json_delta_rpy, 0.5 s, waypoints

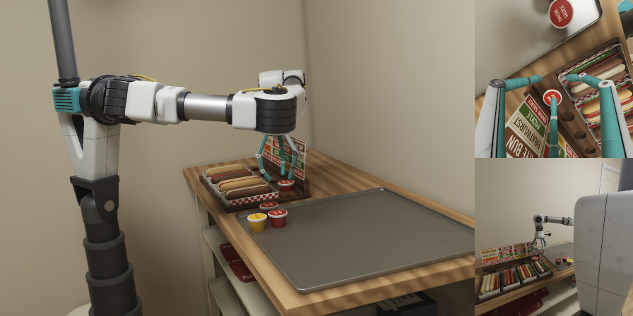R 480 -308 88, 1 -2 -100, -1 100 -2, 60, tips 0 -36 199, 32 18 199, -32 19 199. Base. Camera -625 -1297 504, 67 71 -23, 71 -70 -10

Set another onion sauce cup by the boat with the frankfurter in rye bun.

{"arm": {"position": {"x": -131.7, "y": -62.8, "z": -17.0}, "rotation": {"roll": 0.9, "pitch": 0.5, "yaw": 0.0}, "thumb": {"thumb_x": 0.0, "thumb_y": -0.2, "thumb_z": 0.0}, "index": {"index_x": 0.3, "index_y": 0.1, "index_z": 0.1}, "middle": {"middle_x": -0.2, "middle_y": 0.2, "middle_z": 0.0}}}
